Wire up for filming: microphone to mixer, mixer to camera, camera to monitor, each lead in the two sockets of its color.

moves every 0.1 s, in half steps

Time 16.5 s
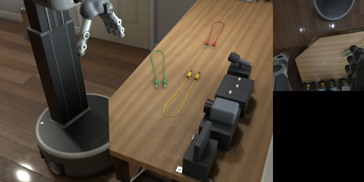C538 R460639510500600500563500578152t500408676i530590678m500590678r470590678e431509582

hold
Ri500503499r500503499
Ri500513494r500513494
Ri500520490r500520490
Ri500528482r500528482
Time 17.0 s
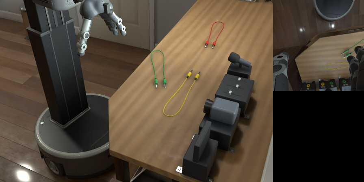C538 R460639510500600500563500578152t500408676i530605671m500590678r470605671e431508582

Ri500522485r500522485
Ri500515489r500515489
Ri500507494r500507494
hold
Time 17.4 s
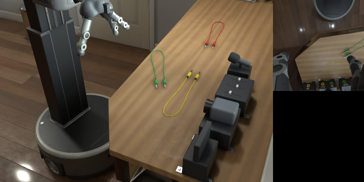C538 R460639510500600500563500578152t500407676i530623659m500590678r470623659e431508582

Ri500502498r500502498
Ri500505496r500505496 B505500496
B518500486
Ri500502498r500502498 B534499474
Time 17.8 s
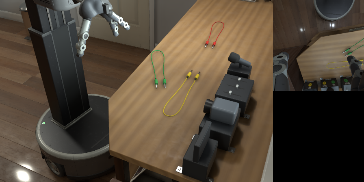C538 R460639506500600499565500576152t500407676i530625656m500590678r470625656e433508579

B545499465
R501504494 B547498464
R497500500 B541499467
B529499478
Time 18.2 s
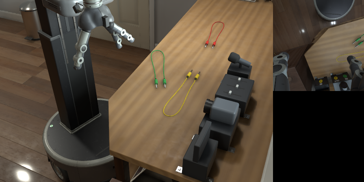C538 R462639486500600500572500569152t500407676i530625657m500590678r470625657e442509563

B514500490
R501498504 B510500490
B519499480
R500500497 B527499472
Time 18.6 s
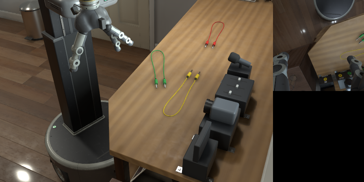C538 R460639479500600499576500565152t500407676i530625657m500590678r470625657e445508556

B522499479
hold
R496494510
hold
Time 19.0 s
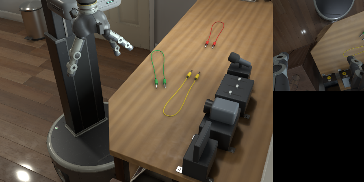C538 R460639475500600500577500563152t500407676i530625657m500590678r470625657e447509551

hold
hold
hold
hold
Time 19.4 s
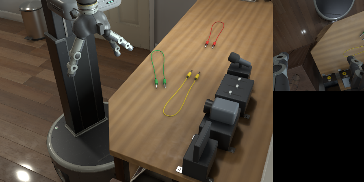C538 R460639475500600500577500563152t500407676i530625657m500590678r470625657e447509551

hold
hold
hold
R511502514500502500500t500507500m500494500
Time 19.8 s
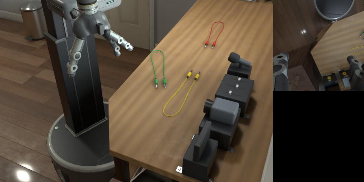C538 R460639474500600500577500563152t500407676i530625657m500590678r470625657e447509551

R525508529500506500500t500512500m500488500
R540512547500508500500t500511500m500489500
R551514562501510499500t500510499m500490499
R564518575501514499500t500508499m500490499
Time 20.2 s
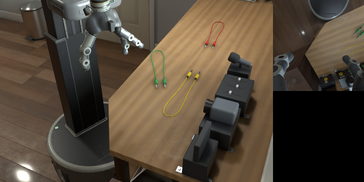C538 R470642486500600500582499557131t500421676i530625657m500575678r470625657e448507555

R572522586501516499500t500507500m500489500
R578524592500516497500t500506500m500488500
R578524592501514496500t500507500m500488500
R576524590503514497500t500507500m500488500
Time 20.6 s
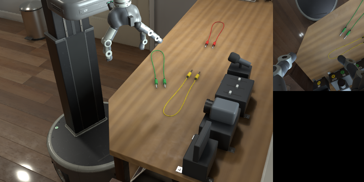C538 R487648506502600501588498547109t500429676i530625657m500561678r470625657e451505562

R576524590503516497500t500508499m500488500
R578524592501516496500t500508499m500488500
R576524590501516496500t500509499m500488496
R575524592503516497500t500509500m500488491
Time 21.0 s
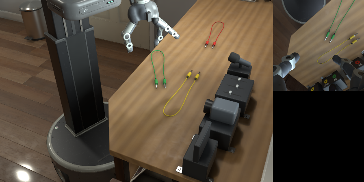C538 R502652524504600501593496537088t500437676i530625657m500548677r470625657e457505567

R576524590501516499500t500510500m500487484
R576526590500516497500t500510500m500488486
R576526590501516496500t500510500m500489491e549512528
R576526590501516496500t500512493m500490496
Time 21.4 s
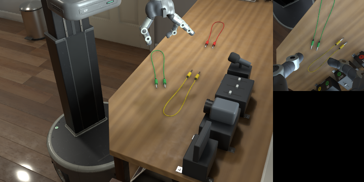C538 R521659547505600501597495523059t500448676i530625657m500531661r470625657e467508572

R576526590501516496500t500512488m500489499
R576528590501516496500t500512485m500489500
R575528589501516496500t500512487m500495500
R575528592501516496500t500510492m500496500
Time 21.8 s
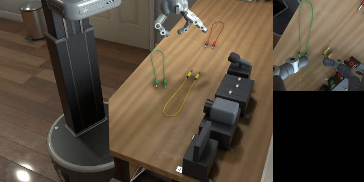C538 R538665567507600501599493511032t500465659i530625657m500521660r470625657e479513580

R576528590500516497500t500507497m500498500
R575530589500514497500t500505500
R575532589501514496500t500505501
R575532589501516496500t500508501
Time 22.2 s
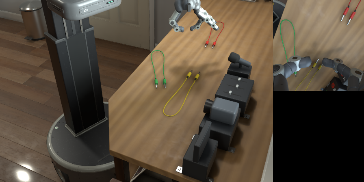C538 R553671585508600500600492500025t500471658i530625657m500519660r470625657e492521592

R575532589500516494500t500506500
R575534589499516496500t500505500e543552573
R573538588500514497500t500500499m500499499e540558573
R573542588501514496500t500502498i500497502m500494497r500497502
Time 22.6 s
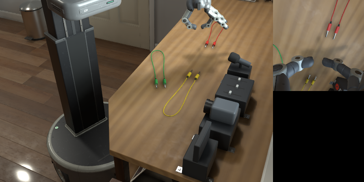C538 R569679605509600498599491488019t500476658i530625657m500519660r470625657e502533608

R571544582500514494500t500503500i500499500m500499500r500499500
R561542572499512496500t500503499i500499501m500496499r500499501
R548540559500510497500t500502501i500502498m500503502r500502498
R533536540500508497500
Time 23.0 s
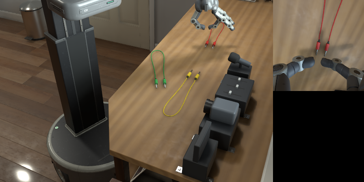C538 R584690622511599497597489477014t500479658i530624657m500516659r470624657e509547620

R522532523m500503501
R511522512501502499500
R504514504
R501506499
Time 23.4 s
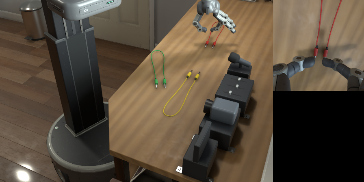C538 R586694625511599497596489476016t500479658i530624657m500518660r470624657e511553623

hold
hold
hold
R501512504
R504528510500500497500
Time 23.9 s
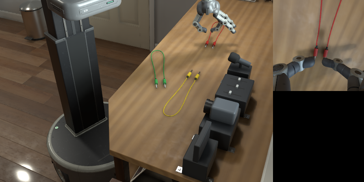C538 R586695625511599497596488476016t500479658i530624657m500518660r470624657e512554623

R504542513500498497500
R504550513
R503550509
R503546506
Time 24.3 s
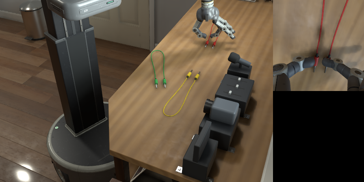C538 R587706627512599497596488477016t500479658i530624657m500518660r470624657e515562625

R503536503
R497526500t500505500m500496500
R499514499t500506500m500495500
R500508500m500495500
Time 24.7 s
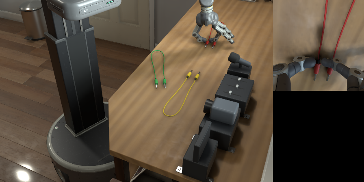C538 R587711628512599497596487477010t500482657i530624657m500516660r470624657e516567625

Rm500495500
Rt500502501m500495500
Rt500497501m500499500
Rt500501500i500499501m500495498r500499501
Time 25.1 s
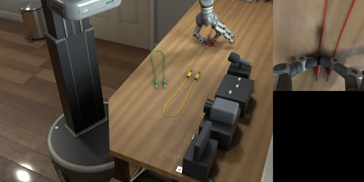C538 R587712628512599497596487477003t500485657i530624657m500512661r470624657e516567625

Rt500504498i500497503m500491495r500497503
Rt500506498i500494505m500488494r500494505
Ri500492506r500492506
Rt500503500i500492506m500494497r500492506
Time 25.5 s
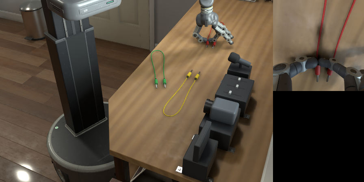C538 R587712628512599497596487477000t500486656i530619661m500509659r470619661e516567625

R500502497t500502500i500493505m500497498r500493505
R500494497i500496503r500496503
R499484496i500497503m500496498r500497503
R499466493500496500500i500498502r500498502
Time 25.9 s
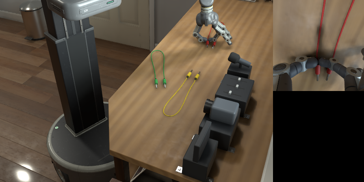C538 R587711628512599497596487477001t500486657i530613665m500510659r470613665e516566625

R493452487500492500500i500496503r500496503
R486444471501484501500i500494504r500494504
R480442453500474503500i500493504r500493504
R469448430500462506500
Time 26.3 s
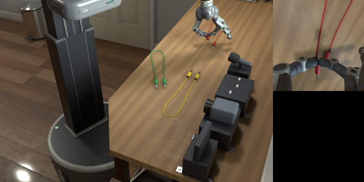C538 R585701623512599499598487486000t500486657i530609669m500509659r470609669e513554618

R460460413500452506500i500499501r500499501
R458474405500448506500i500502499r500502499
R456486403498446507500i500503498r500503498
R455496402498444507500i500503498r500503498
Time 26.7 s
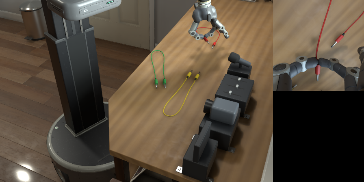C538 R576693602508600502596491528000t500486657i530607670m500509659r470607670e512543597

R456502400498446507500i500504498r500504498e494486414
R459504400497446506500i500503498r500503498
R461508402497446506500i500502499r500502499
R466516399497446506500
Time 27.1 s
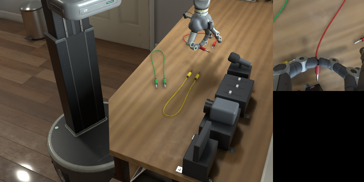C538 R566693580503600503576496565000t500486657i530611668m500509659r470611668e510541578

R473522401496448504500
R487528412497458503500
R498530429497468503500
R508530451499480501500
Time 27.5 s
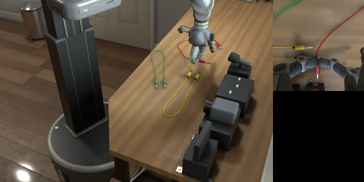C538 R563699560500600501550499586000t500486657i530612667m500509659r470612667e510546563

R515526472499490499500
R513518485499496499500
R507510493i500499501r500499501
Ri500497502r500497502
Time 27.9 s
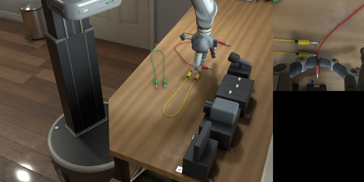C538 R565704556500600501546499589000t500486657i530612667m500509659r470612667e512551560

Ri500496502r500496502
R500500500
Ri500496502r500496502
Ri500494503r500494503
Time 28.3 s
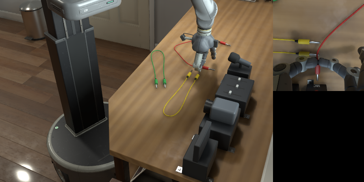C538 R566704556500600501546499589000t500486657i530607670m500509659r470607670e512551560

hold
R501500499
R517498492497502500500
R533498485
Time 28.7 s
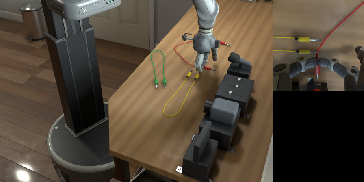C538 R568704554501600500547500588000t500486657i530602672m500509659r470602672e513552560

R541498482499502499500
R544498480499502499500
R537498481
R530500485
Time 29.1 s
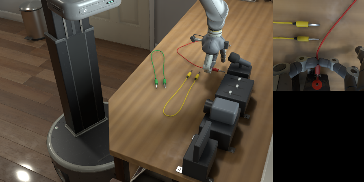C538 R577703550501600499547501588000t500486657i530602672m500509659r470602672e515557559

R523500489
R517500492
R513498493
R509498494
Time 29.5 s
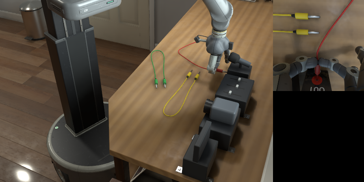C538 R580703549501600499547500588000t500486657i530602672m500509659r470602672e516559559

hold
hold
hold
R501500499497494494500
R506500497496488487500
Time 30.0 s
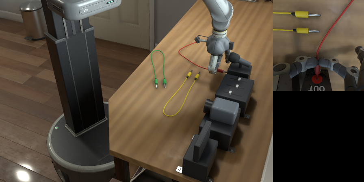C538 R581703548503600498546500589000t500486657i530602672m500509659r470602672e515559558

R510498496493484484500
R513498493490482481500
R519498490493484481500
R521496490495486486500t500503499i500501500m500496498r500501500
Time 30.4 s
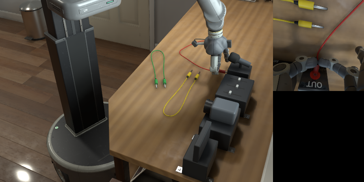C538 R583703547514599494536500593000t500485657i530602672m500509659r470602672e514556559

R523496489496490490500m500495498
R531496486i500502499m500496499r500502499
R536494485i500503498r500503498
R540494484i500505497r500505497
